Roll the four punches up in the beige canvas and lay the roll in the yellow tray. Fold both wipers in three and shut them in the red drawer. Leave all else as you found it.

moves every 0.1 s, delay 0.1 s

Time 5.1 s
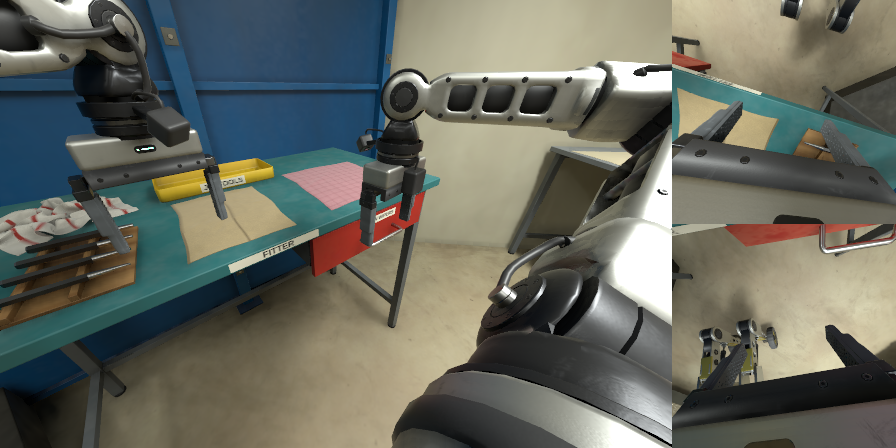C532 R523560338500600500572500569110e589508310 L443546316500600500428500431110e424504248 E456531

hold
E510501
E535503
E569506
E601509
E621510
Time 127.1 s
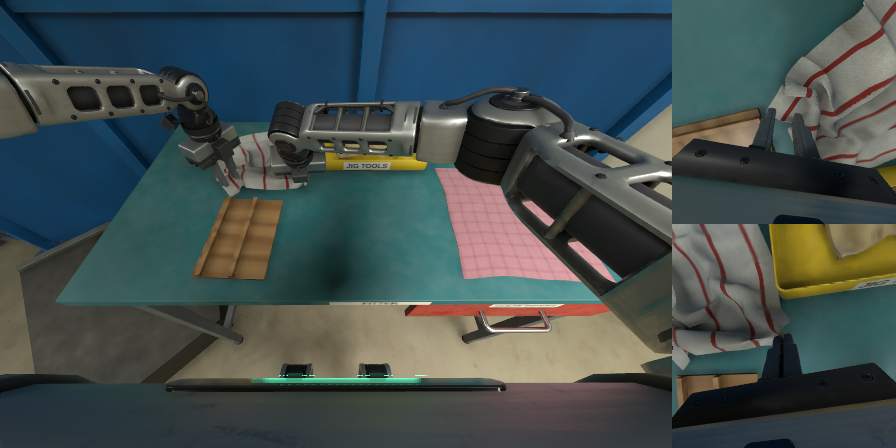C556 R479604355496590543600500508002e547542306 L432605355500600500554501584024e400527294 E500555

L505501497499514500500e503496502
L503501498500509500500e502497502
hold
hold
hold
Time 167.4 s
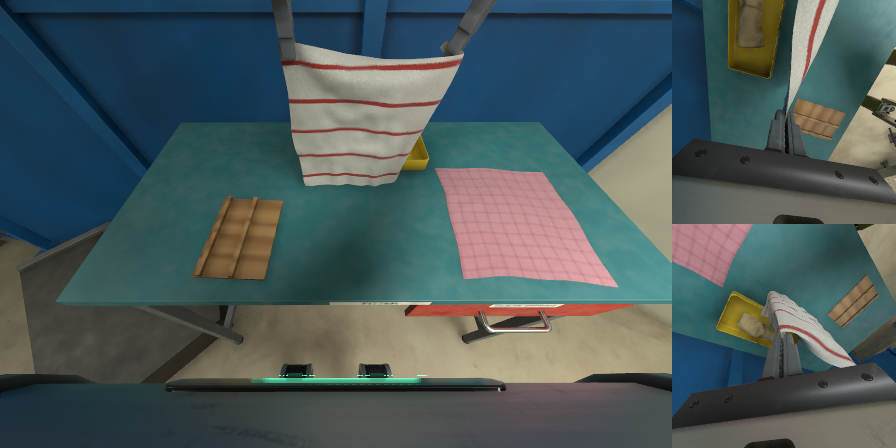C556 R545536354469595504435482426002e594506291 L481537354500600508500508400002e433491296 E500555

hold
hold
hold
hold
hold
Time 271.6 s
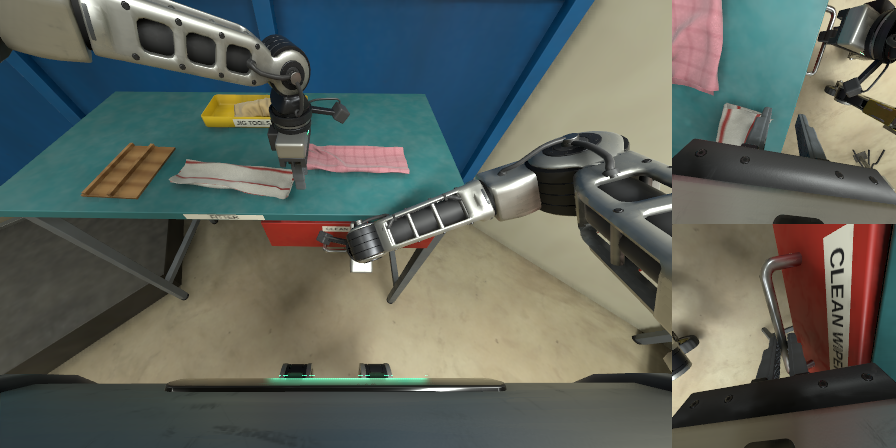C556 R513640322501591541502459591012e573551301 L481590340500600500498500400034e425509303 E500555

R500501483
R500501475
R500501471497500500500
R499501466494500500500
R499501463491500500500e500503499
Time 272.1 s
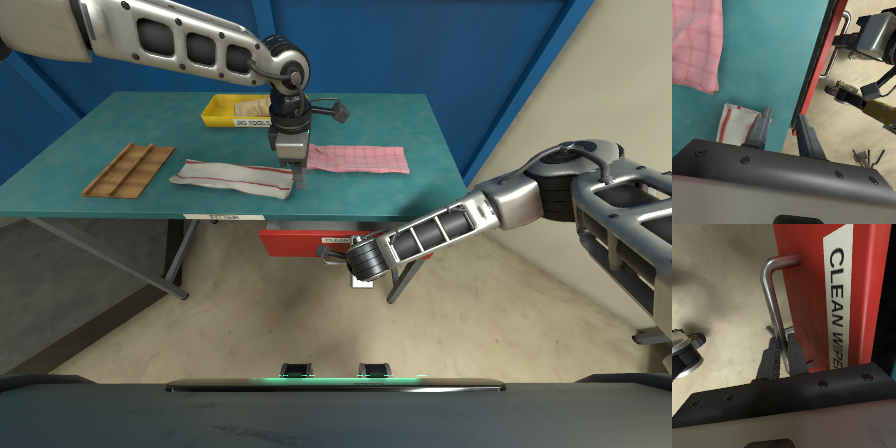C556 R513640311501592539502461592012e574553300 L481590340500600500498500400034e425509303 E500555

R499501462490500500500e500503499
R500502462491500501500e500504498
R500502462491500501500
R500502462490500500500
R500502465491500500500
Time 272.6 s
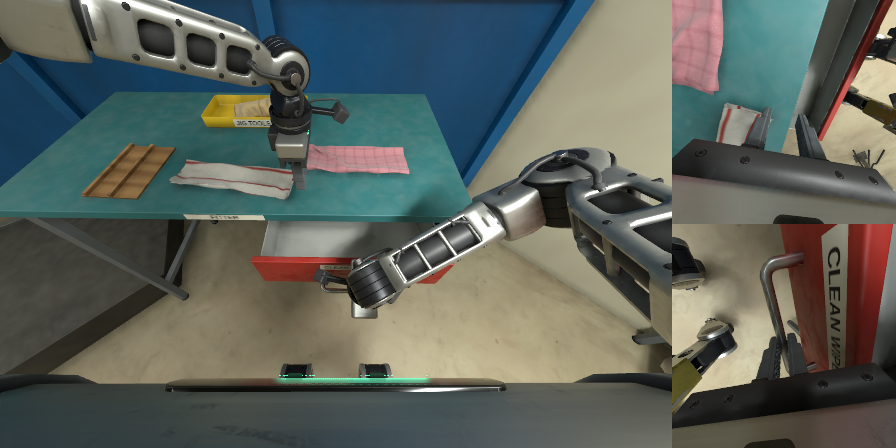C556 R512641292500597525502475597012e574556299 L481591340500600500498500400034e425509303 E500555

R500502467493500500500
R500502470
R500501474
R500501485
R500501494
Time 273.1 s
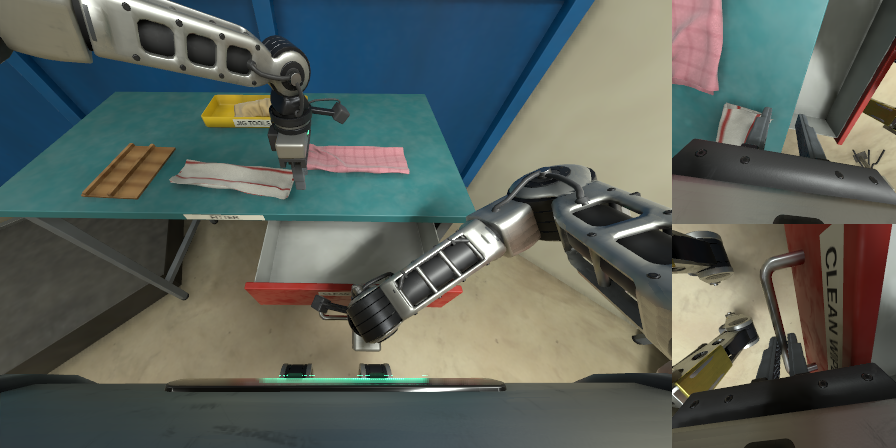C556 R512641277500598519502481598012e573561297 L481591340500600500498500400034e425509303 E500555

hold
R500501500499500500500
hold
R500501498
R500501491
R500501483
R500502479e492508498
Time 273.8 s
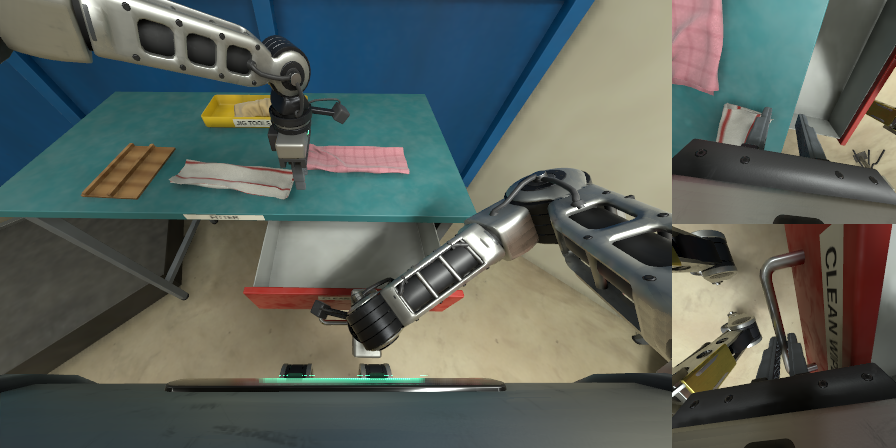C556 R512641275500598518502482598012e572562297 L481591340500600500498500400034e425509303 E500555

R500502480
R500501483
R500501485
R500501490
hold
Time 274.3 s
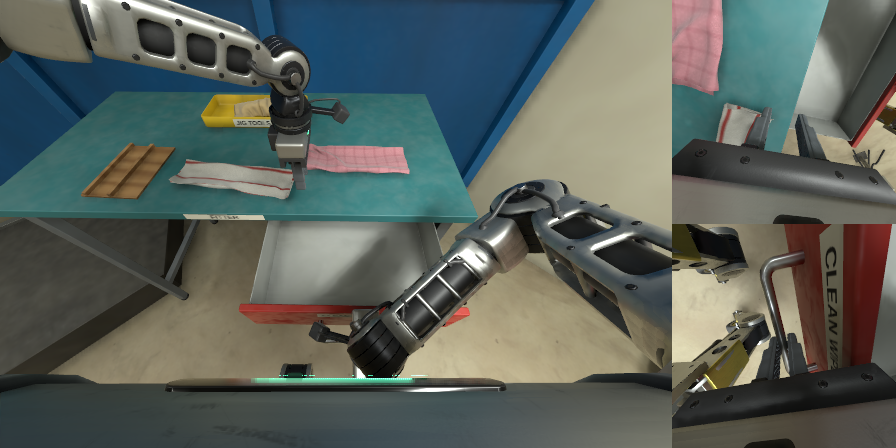C556 R512640266500598518502482598012e569566296 L481591340500600500498500400034e425509303 E500555

hold
R500501500499500500516
hold
R500501501
hold
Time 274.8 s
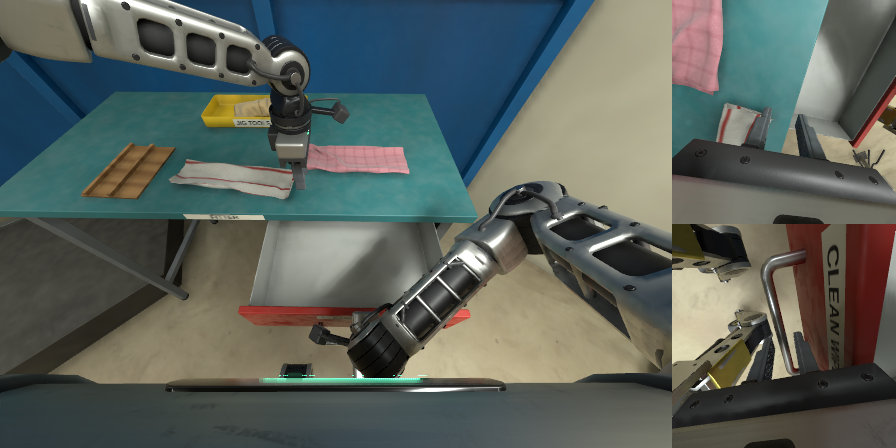C556 R512641266500598517502483598028e569567295 L481590340500600500498500400034e425509303 E500555

R500498500499500500500
R500485500494500500500
R500471501489500500500
R502462503488500500500
R504458504488500500503
R506456508490500500500
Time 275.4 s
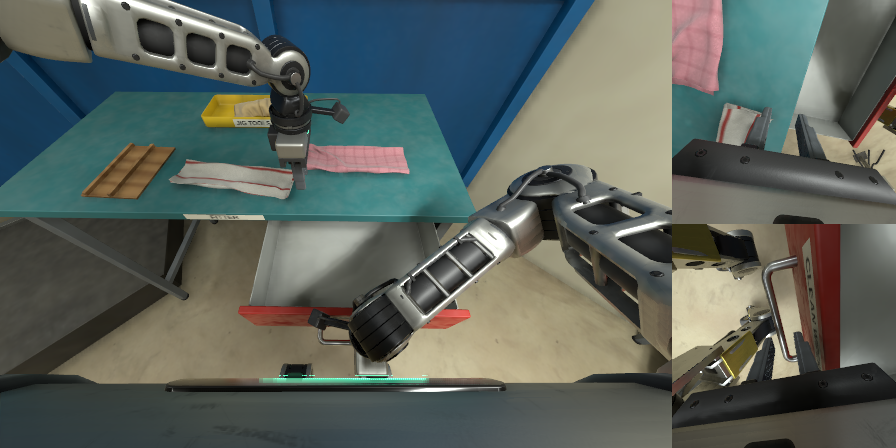C556 R512630266500600505502495600028e573559298 L481590340500600500498500400034e425509303 E500555

R508456514492500500500e521462505
R510463519e521467501
R511471522e520474497
R512477526501500500500e521478494
R513480531e521478492
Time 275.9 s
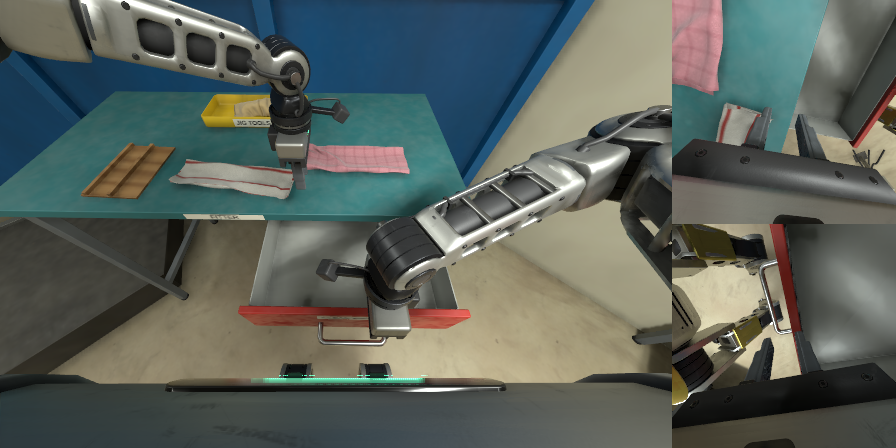C556 R517609274500600493502507600031e585542299 L481590340500600500498500400034e425509303 E500555

R514484535501500499500
R515487538501500499503 L500501501
R517490541502500500500 L500503507
R517491543 L500505512
R518491543501501500500 L500506515500501500500
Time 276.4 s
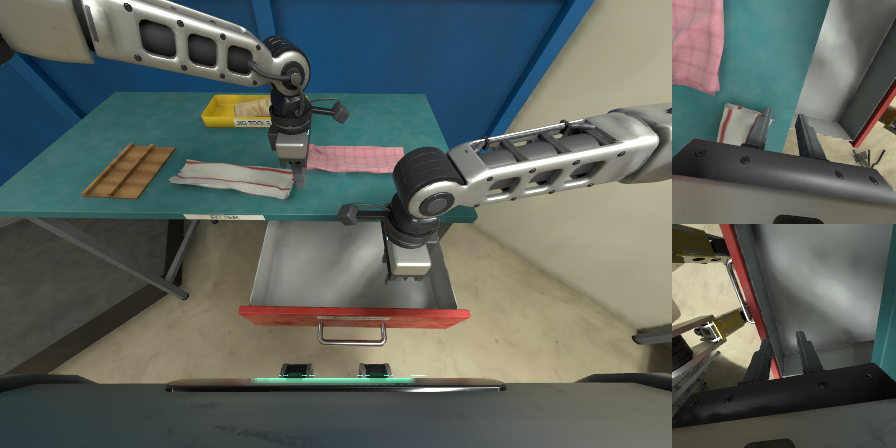C556 R524601293500600496502504600034e596533294 L481591341500600500498500400034e425510303 E500555

R518490543501501499500 L500505516501501500503
R518490544502500499500 L501505516
R517491545502500500503 L501506516
R516494545502500500500e500493499 L500506516
R514498546502501500500 L500506516500501500500
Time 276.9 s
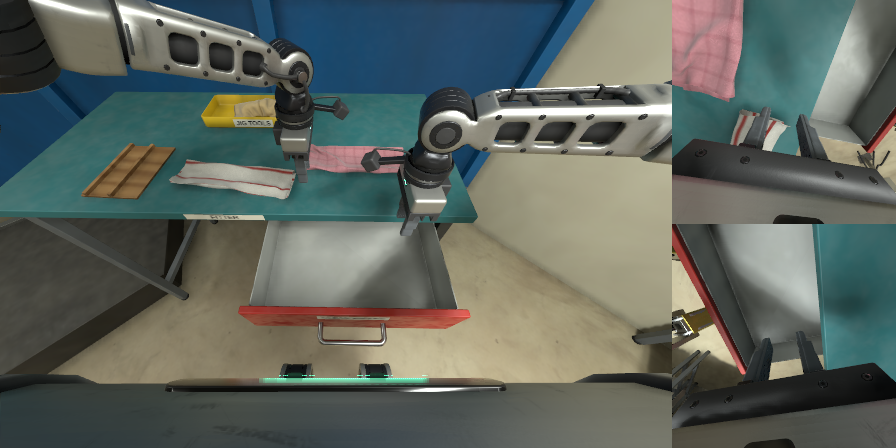C556 R534596316500600498502502600037e600530291 L481594349500600501497501400037e429514305 E500555

R512502546 L500506516
R510505545502500500500 L500506516501501500500
R509506544 L500505516
R508506542502500500503 L500505515501501500503
R508507541 L501506515
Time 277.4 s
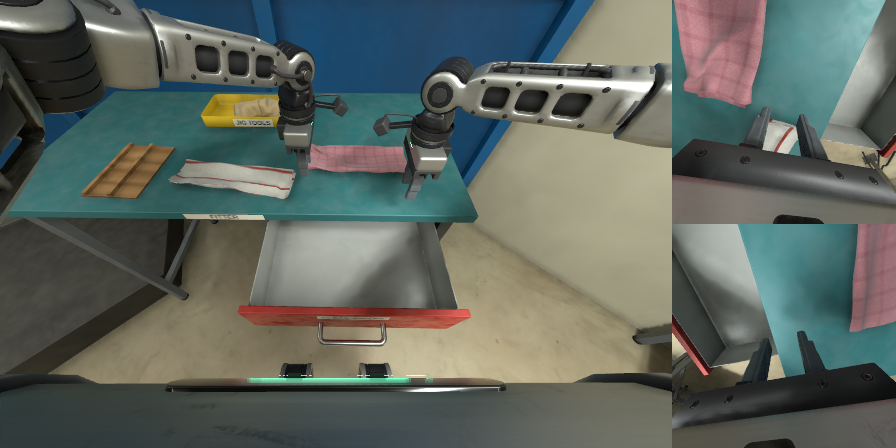C556 R541597340500600500503500600037e596530294 L481597358500600501496501400037e434519307 E500555

R508507539502500500500e481503511 L501507516
R507506537 L500506516
R507505533502501499500 L500505514
R504504520 L500503509
R501501507501500500500
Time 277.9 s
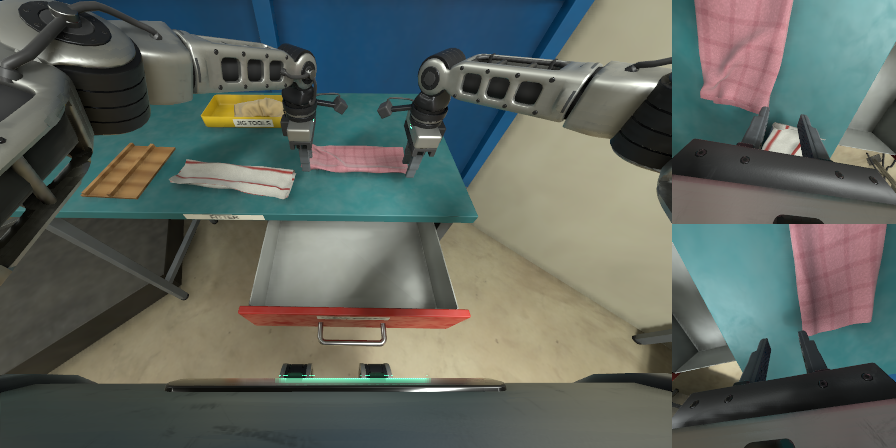C556 R546600360500600502504498600040e585533300 L481600366500600501495501400040e441526308 E500555

hold
L500500500
hold
hold
R499500500
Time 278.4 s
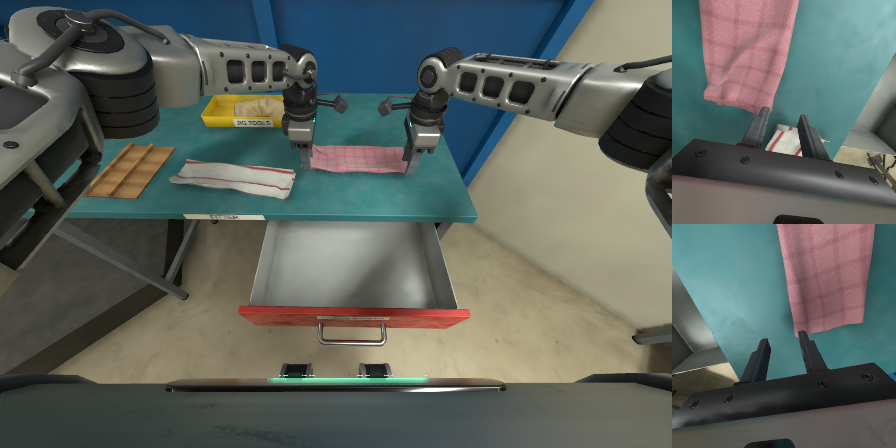C556 R546600362500600503503497600040e584533300 L481600367500600502495502400040e442527308 E500555

R499500501 L500500501
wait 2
L500500500
hold
B505500500
B516500500
B529500500
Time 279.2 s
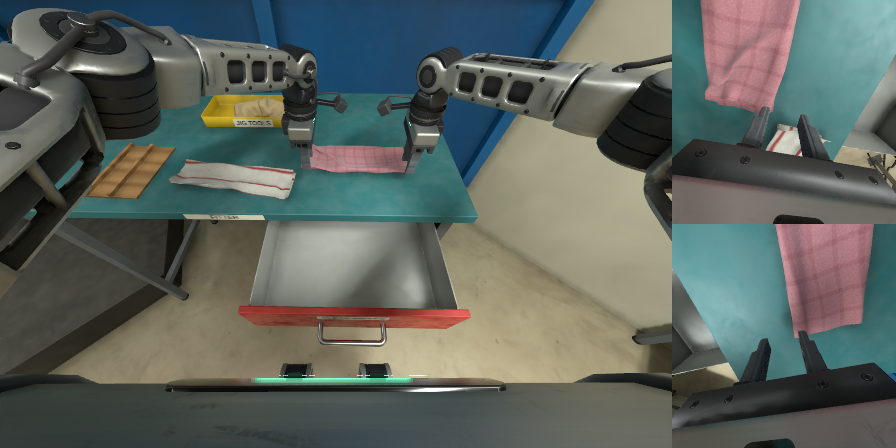C556 R546600362500600503504497600040e584533301 L481600367500600502495502400040e443527308 E500555

B533500500
B525500500
hold
hold
hold
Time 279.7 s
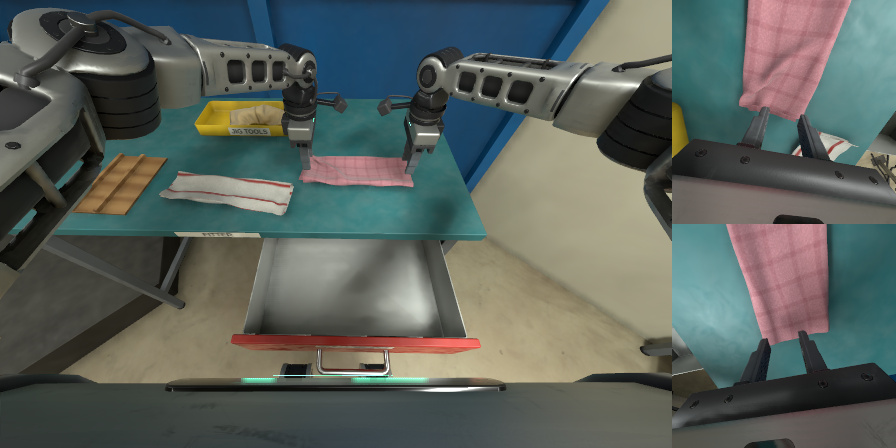C556 R546601362500600502504498600040e584533300 L481601367500600501495501400040e443527307 E500555

hold
hold
hold
R500508500 L501507500
R500516500 L502516501
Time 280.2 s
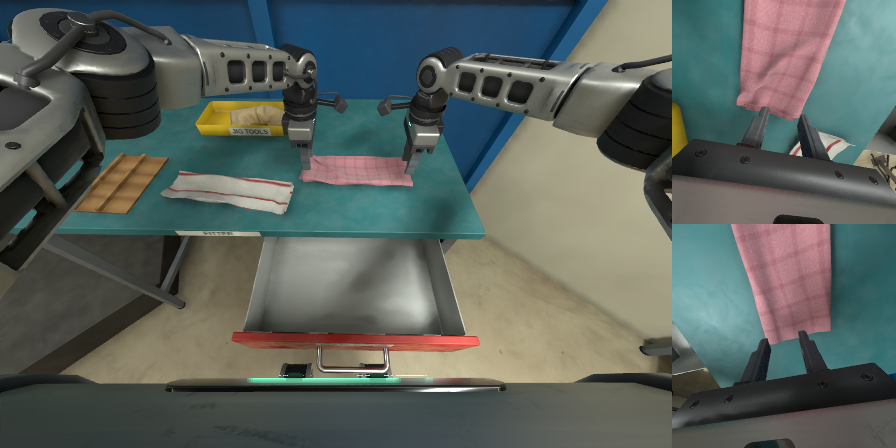C556 R546600362500600503503497600040e584533301 L481600367500600502495502400040e443527308 E500555

R500520500 L503520501
R501519500 L503518501
R500517500 L502516501
R500515500 L501514500
R500508500 L499509500
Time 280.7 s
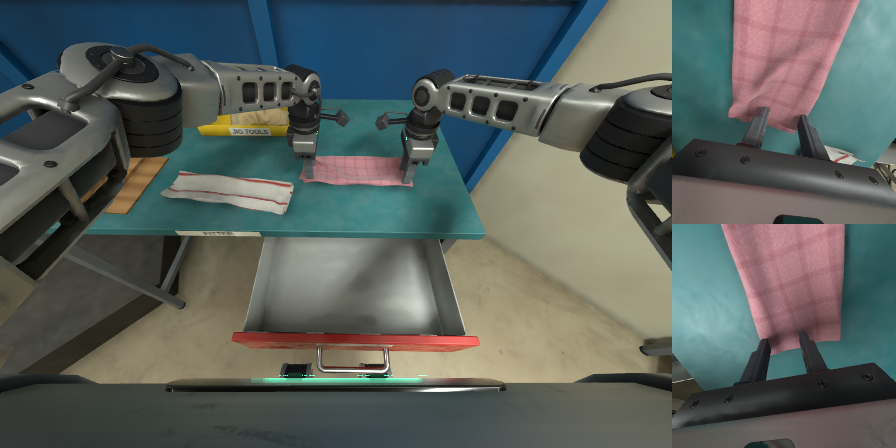C556 R546609362500600503504497600040e582538301 L482609367500600502495502400040e446533308 E500555

R500503500500500500492 L499503500501500500491
L500502501
R500502502500500500494 L499502502500500500496
L500502502
R501502503500500500493 L500502503500500500493
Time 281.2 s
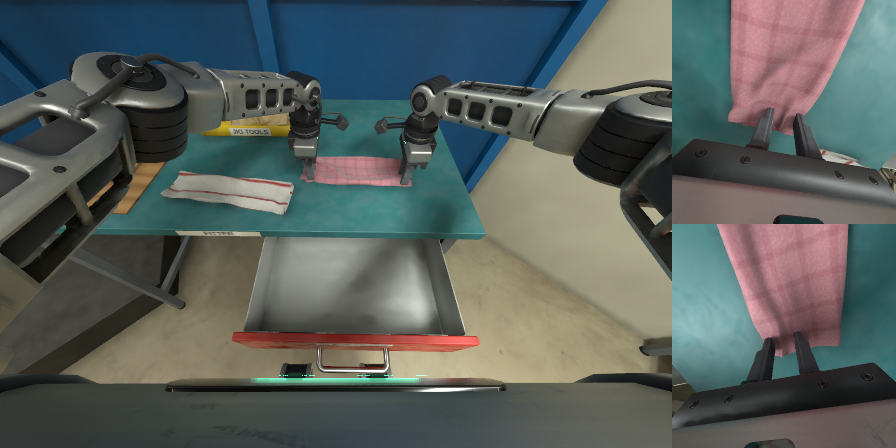C556 R546611363500600503503497600028e582539301 L482611368500600502495502400028e447534308 E500555

R501502503 L500502503
R500502503500500500494 L500502503500500500494
R500502502 L500502503
R500502503500500500494 L500502502500500500494
R500502503 L500502502
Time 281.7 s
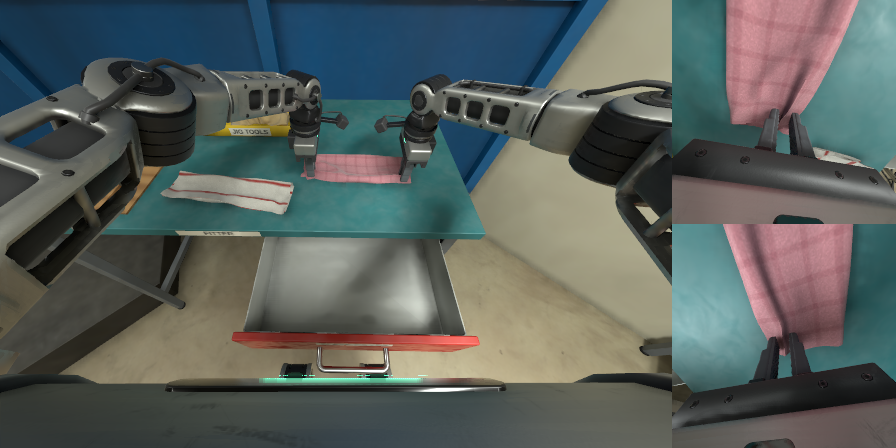C556 R546611364500600503503497600016e581540301 L482611369500600502495502400016e448535308 E500555

R500502503500500500497 L500502503500500500497
L500502503
R501502502500500500495 L500502503500500500495
R501502503
R500502503 L500502502
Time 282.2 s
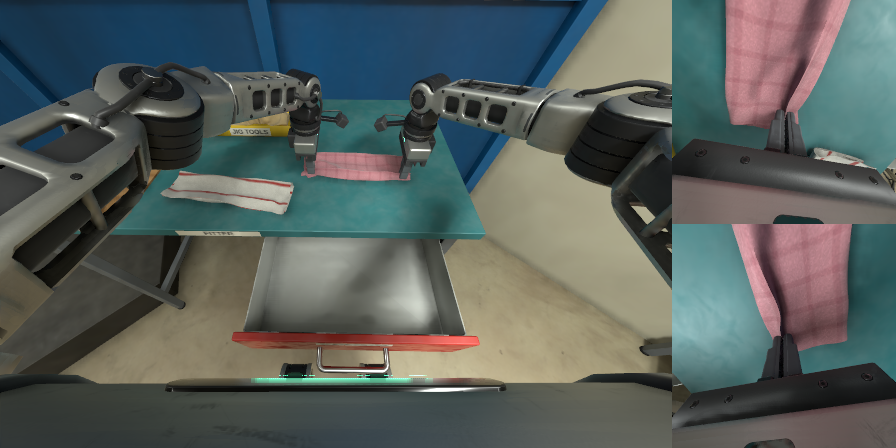C556 R546611365500600503503497600003e580540302 L482611370500600503495503400002e450537308 E500555

R500502502
hold
hold
R500502497499499500511 L500501498499499500511
R500502494498498500517 L500501495499499500517
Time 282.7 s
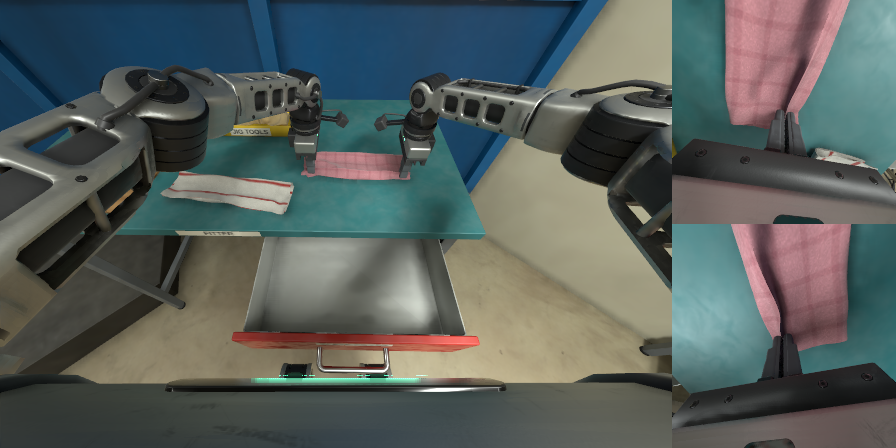C556 R546611366500600503504497600003e579540302 L482611371500600503495503400002e451537307 E500555

R500501494 L500501494499499500500
R500501495500500500505 L500501495499499500506
R501501496500500500500 L500501496
R501501497500500500505 L500501496500500499505
R500501497 L500501496
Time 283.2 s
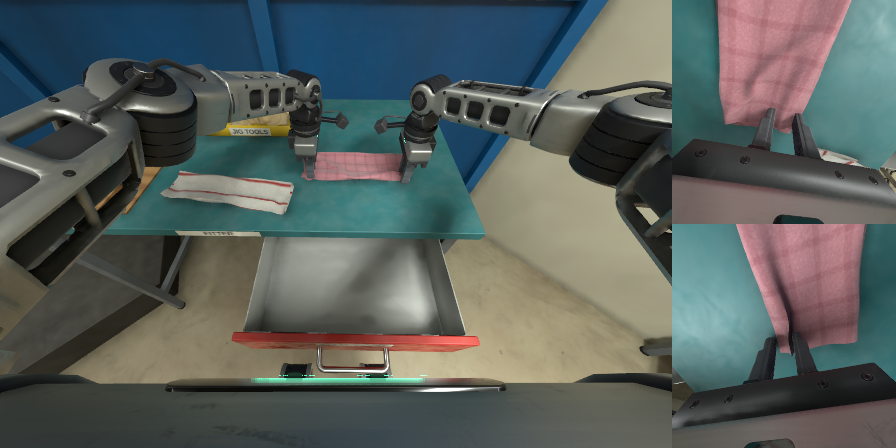C556 R546611363500600502502498600025e581540301 L482611368500600501497501400025e448535308 E500555

R500501495 L500501496
R501501488499500500500 L501501488
R502501481e516496493 L501501480
R502501477e519495491 L502501475
R502501478e518495491 L502501476
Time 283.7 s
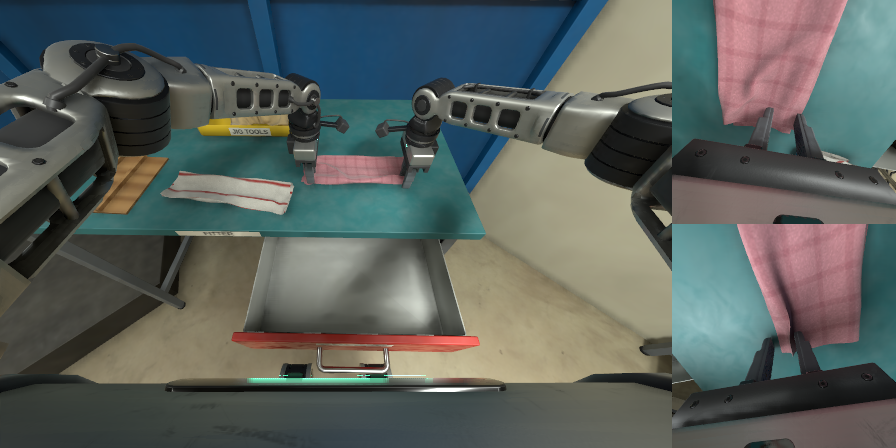C556 R546611358500600502502498600030e586539299 L483611363500600502497502400030e441531308 E500555

R502501486 L501501484
hold
R500501499
hold
R501501498 L500501499
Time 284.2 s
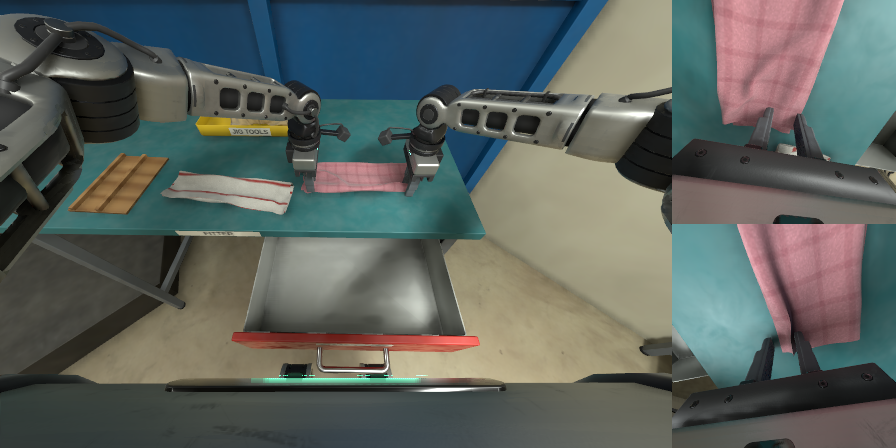C556 R546611352500600502502498600030e591537297 L483611356501600502497502400030e436528308 E500555

R501501490 L501501490
R502501480 L502501480
R502501469 L502501469
R501501461 L501501461
R501501456 L500501457e487482496
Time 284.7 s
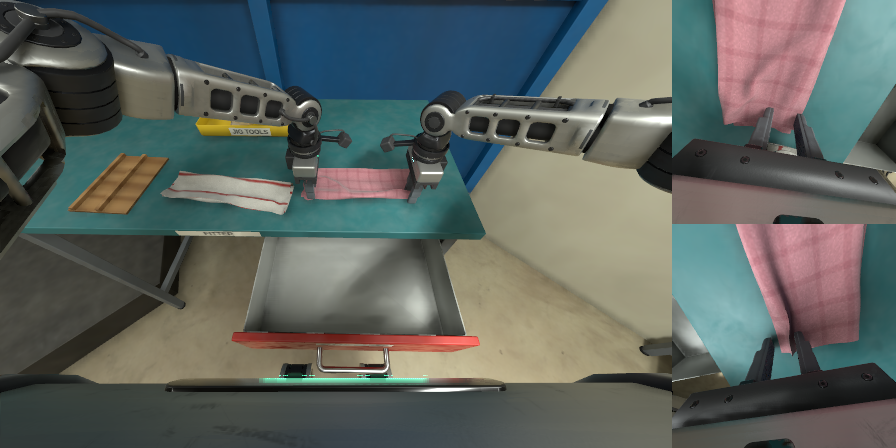C556 R547611344500600502502498600030e596537294 L483611349500600502497502400030e432524307 E500555

R501501455 L500501456
R501501456e519495484 L500501456
R500501457 L500501458
R500501464 L500501465
R500502473 L500501473
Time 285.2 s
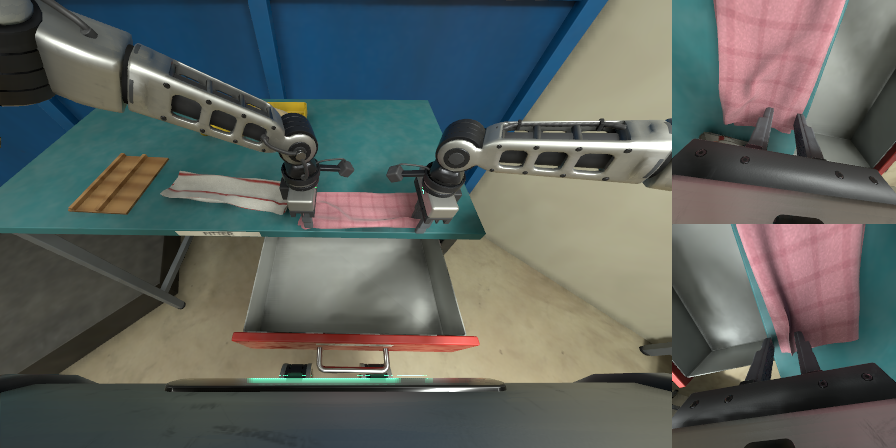C556 R547611322500600503502497600030e607536285 L483611326500600502497502400030e427516305 E500555

R500502485 L500501486
L500501495
hold
hold
R500497499499500500514 L501497499499499501514
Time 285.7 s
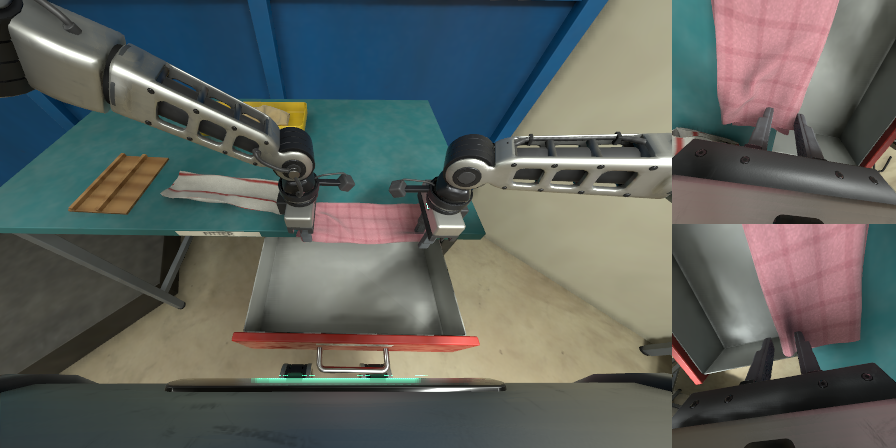C556 R547611314500600502502498600030e609536282 L483611319501600502497502400030e426514304 E500555

R499494498499500500532 L501495497499498501532
R499495503499500500500 L501495496499499500500
R500498506498500500500 L500498494
R500503506 L500503497
R500506502 L500506499
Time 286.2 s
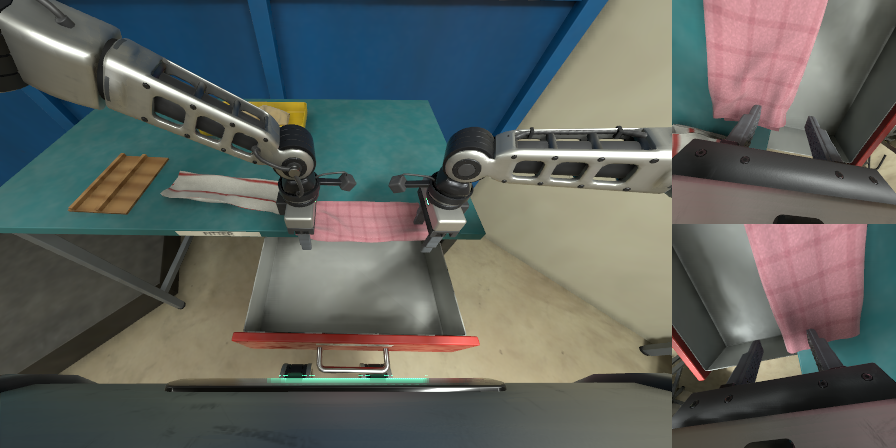C556 R547610315500600500502500600062e609535283 L484609316500600500498500400062e426513304 E500555

R500505497 L500505497
R500502494 L500502494
R500502491 L500501491
R500501491501500500500 L500501490500500500500
R500501494506500500500 L500501494505500500500e498498499
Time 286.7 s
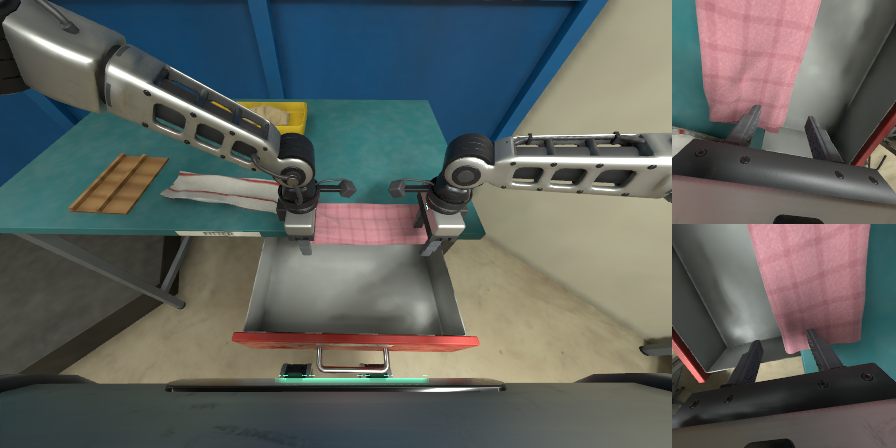C556 R547611313500600501502499600062e609536282 L484611314500600501498501400062e426514304 E500555

R501501497511500500500 L500501498511500500500e498503500
R500501499515500500500 L500501500515500500500e496507501
R500502501517500500500 L500502500517500500500e498510502
R500504501518500500500 L500504501518500500500
R500504501518500500500 L500504502518500500500
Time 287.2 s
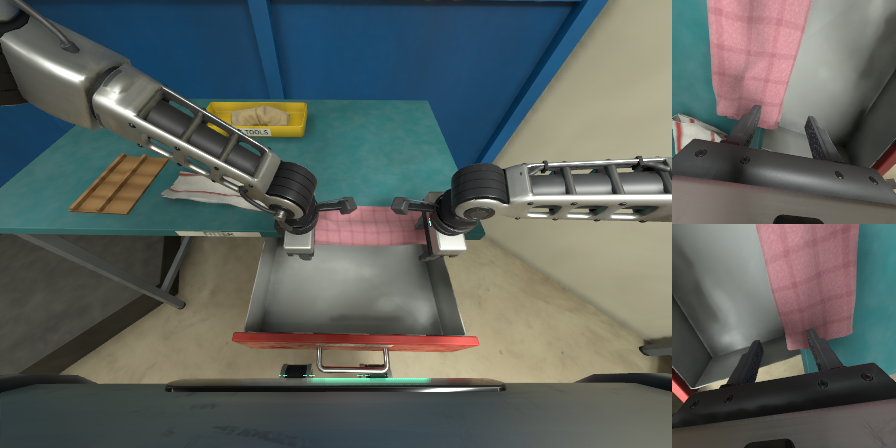C556 R547612312501597524502476597062e612537278 L483612313500597524498524403062e425516305 E500555

R500504501518500500500 L500504502518500500500
R500504502518500500500 L500504502518500499500
R500504503518500500500 L500504502518500499500
R500504503518500499500e500514497 L501504502519500500500
R500503503518500499500e498515498 L501504502519500500500
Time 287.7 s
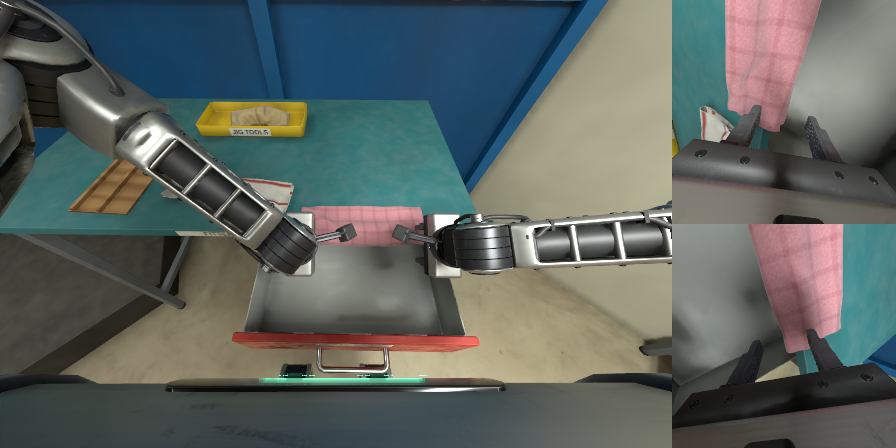C556 R547614313501584554502446584062e614544274 L483614314501584554499554416062e430522307 E500555

R500503503518500500500 L500503503518500500500
R500503504519500500500 L500503503518500500500
R499503503518500500500 L500503503517500500500e523519501
R499501502511499500500 L500502502511500500500
hold
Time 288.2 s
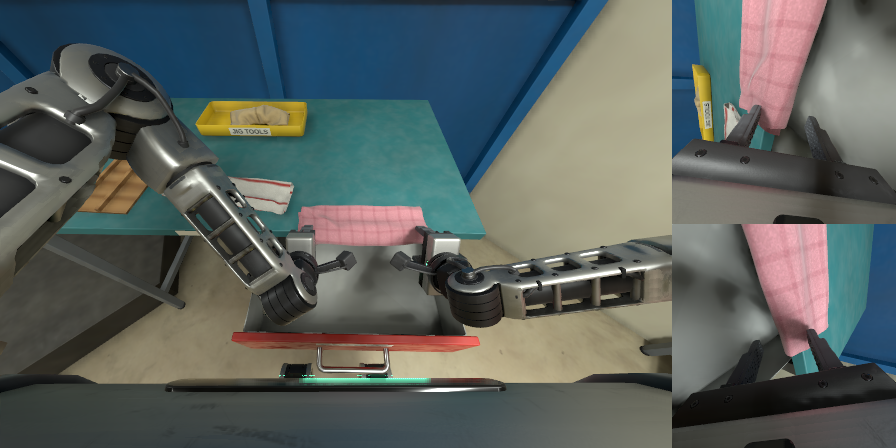C556 R547616314502563578501422563062e612552272 L483615315502562578499578438062e441533308 E500555

L500500500
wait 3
L500500499
R500500499
L500500499
hold
hold
R500499506500500500518 L500500506500500500518
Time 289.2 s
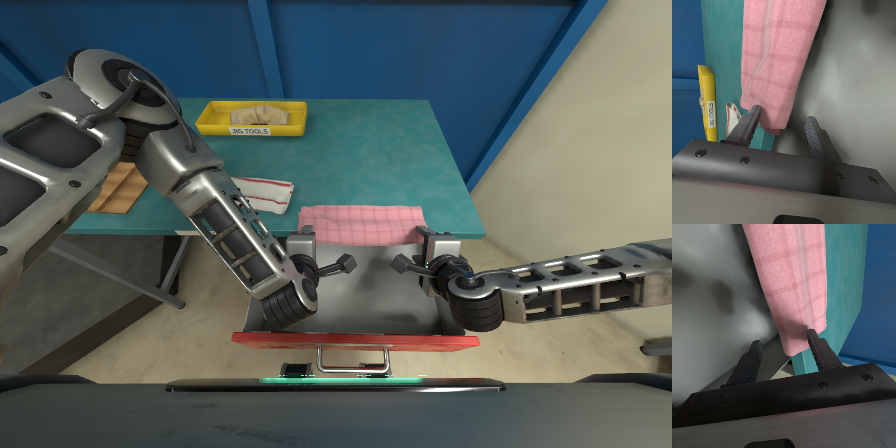C556 R547615314501562579501421562062e612553272 L484615315501561579499579439062e442534308 E500555

R500498513500500500521 L500499513500500500521
R500498518e498493506 L500499518
R500499519e497493507 L500499519
R500499517e497495506 L500499518
R500499515 L500499515
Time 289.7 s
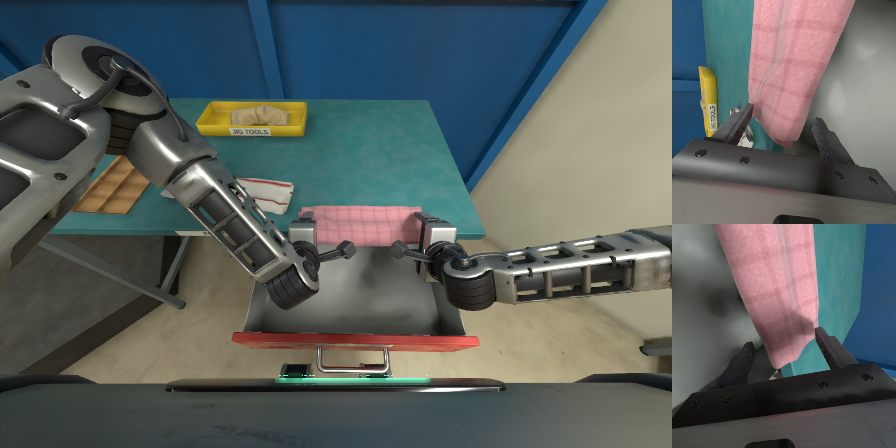C556 R547615321501562579501421562083e612551274 L484615323501561579499579439083e440532308 E500555

R500497510 L500497510
R500496504500500500493 L500496504500500500493
R500495497 L500495497
R500495491500500500490 L500495491500500500490
R500495488 L500495488
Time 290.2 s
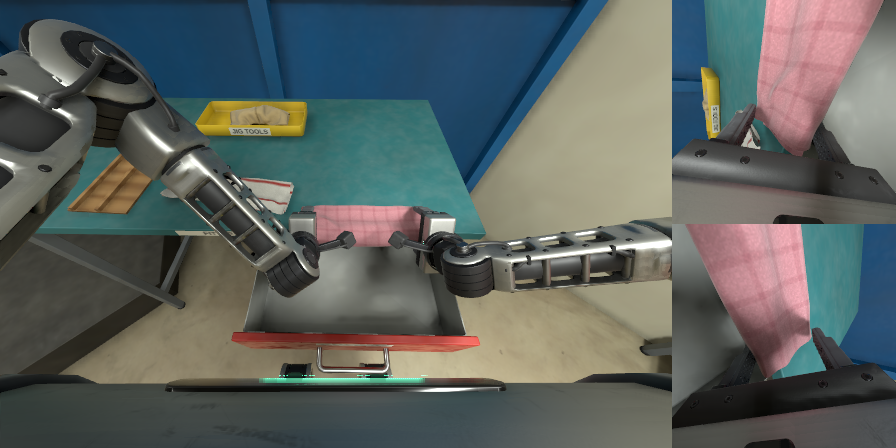C556 R547613324501562579501421562066e612550275 L484613325501561579499579439066e439529308 E500555

R500494488500500500486 L500495488500500500486
R501494490 L500494489
R501494491500501500484 L500494491500500500484
R500494492 L500494493
R499495494 L500495495
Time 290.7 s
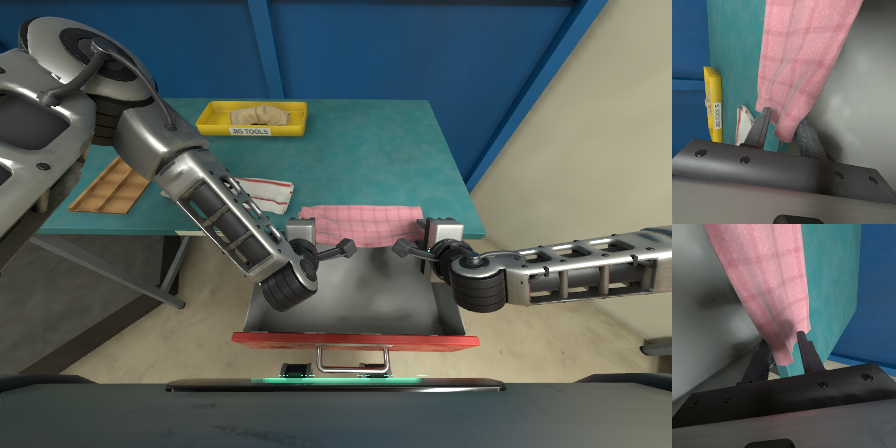C556 R547610318502562579501421562036e613549273 L484610319501561579499579439036e439529308 E500555

L500497497
hold
hold
R500500500
R500500500499500500504 L500500500499500500504
R500500502493500500500 L500500502492500500500
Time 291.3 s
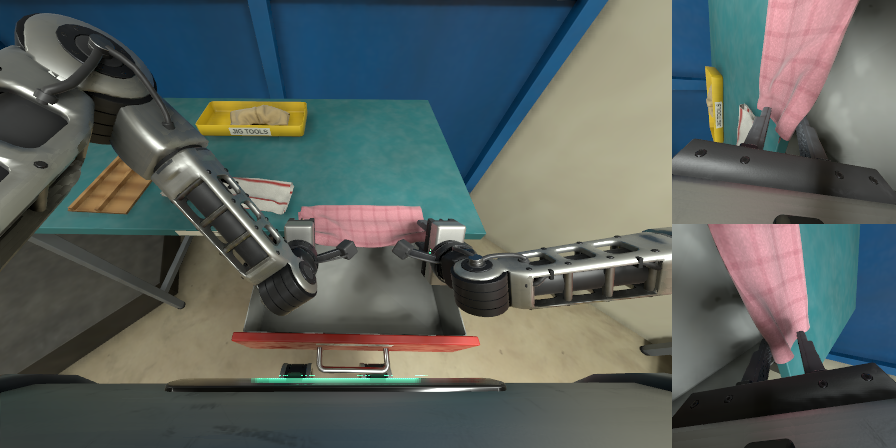C556 R547609317502562579501421562036e613549273 L484609318501562579499579438036e439528308 E500555

R500501504485500500505 L500499504485500500504
R501501504482500500500e501479507 L500499504482500500500
R501501503481500500500e500480507 L500501503481500500500
R500502502481500500500 L500502502481500500500
R499503501481500500495 L500502501481500500495
